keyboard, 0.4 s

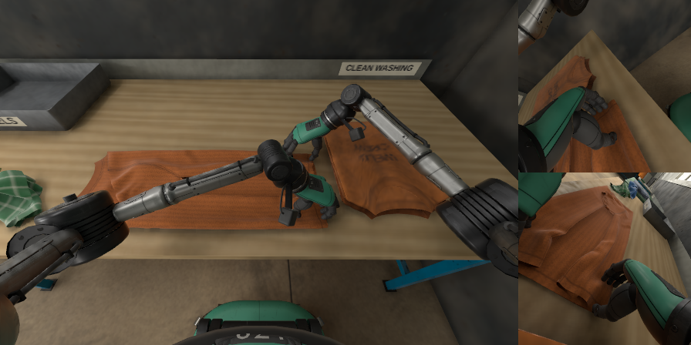R 133 468 426, 1 100 0, -100 1 0, 49, tips 15 14 125, 21 78 125, 4 79 125, -12 79 122, -28 81 109. L 134 468 231, 1 100 1, -100 1 -1, 50, tips 15 -14 124, 21 -79 125, 4 -79 125, -12 -79 121, -28 -81 109. Base. Head 0 45. Camera 486, 0 79 62, 100 0 0

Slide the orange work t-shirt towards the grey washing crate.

R> r1 z3 thumb 0 0 -1 index 0 2 0 middle 0 1 1 L> x1 middle -1 0 1
